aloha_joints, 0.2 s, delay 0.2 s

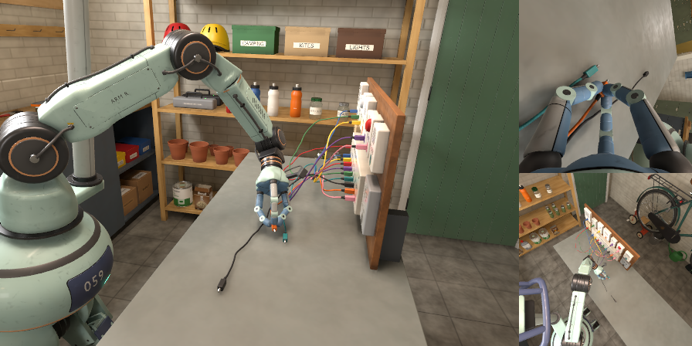R joints -44 51 85 131 -80 30, 445 216 42, 21 -77 -61, -78 -51 37, 3, tips 0 -13 146, 2 1 145, -11 8 147. Torso joints 291. Base. Camera 563 -560 477, -19 91 -36, 98 21 3
[-0.773, 0.889, 1.476, 2.285, -1.391, 0.520, 0.02, 0.000, -0.013, 0.146, 0.002, 0.001, 0.145, -0.011, 0.008, 0.147, 0.291, 0.000, 0.000, 0.000]

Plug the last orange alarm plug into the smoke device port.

[-0.833, 0.717, 1.562, 2.264, -1.424, 0.417, 0.00, 0.000, -0.007, 0.143, -0.004, -0.002, 0.141, -0.003, 0.002, 0.143, 0.291, 0.000, 0.000, 0.000]
